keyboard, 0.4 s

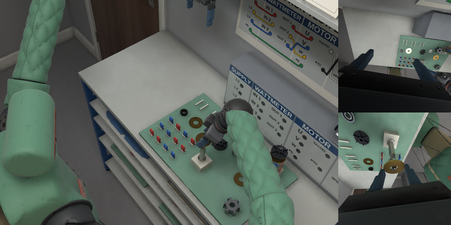R 112 1063 740, -40 89 21, -47 0 -88, 53. L 103 846 1123, 0 100 0, 53 0 -85, 110. Camera 1246, 0 78 62, 100 0 0

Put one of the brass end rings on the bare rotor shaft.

R> d1 f31 s1 x10 L> d1
